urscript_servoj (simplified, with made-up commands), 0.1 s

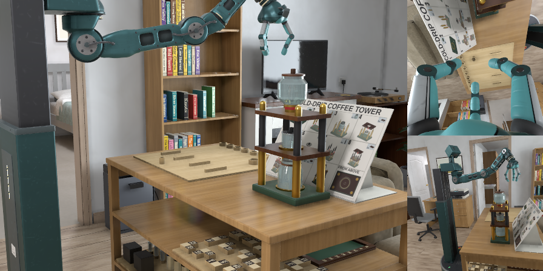R joints 18 91 45 -17 -99 -162, 651 -216 1254, 0 0 -100, -72 70 0, 60, tips 0 -38 152, 33 19 153, -33 19 153. Torso joints 643. Base. Camera -512 -1496 1273, 56 81 -18, 82 -57 -1
servoj([0.3092, 1.5916, 0.7891, -0.2969, -1.7291, -2.8239])
rq_move(152)
set_thumb([0.000, -0.038, 0.152])
set_index([0.033, 0.019, 0.153])
set_middle([-0.033, 0.019, 0.153])
set_torso([0.643])
set_base([0.000, 0.000, 0.0000])

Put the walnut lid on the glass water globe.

halt
